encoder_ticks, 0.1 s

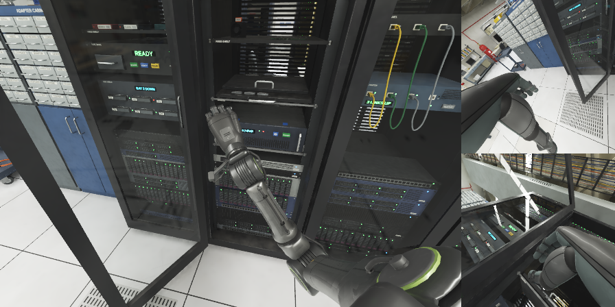R joints 24 22 123 -21 -42 12, 728 -362 1035, 90 -37 -24, 34 24 91, 28, tips 18 33 148, 25 78 149, 5 79 149, -15 79 145, -33 82 130. L joints 22 135 124 119 -54 37, 444 407 1182, 0 0 -100, -100 0 0, 114, tips 18 13 147, 25 -124 148, 5 -124 149, -15 -125 145, -33 -123 122. Torso joints 580. Camera 130 -47 1331, 72 -45 -53, -53 -85 0
2319,2300,3447,1808,1569,2190,28,18,33,148,25,78,149,5,79,149,-15,79,145,-33,82,130,2302,3589,3457,3400,1431,2470,114,18,13,147,25,-124,148,5,-124,149,-15,-125,145,-33,-123,122,580

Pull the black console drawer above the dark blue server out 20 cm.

2331,2337,3396,1606,1530,2362,28,18,32,148,25,79,149,5,79,149,-15,79,145,-33,82,129,2301,3590,3457,3400,1432,2470,114,18,13,147,25,-124,148,5,-124,149,-15,-125,145,-33,-123,122,580
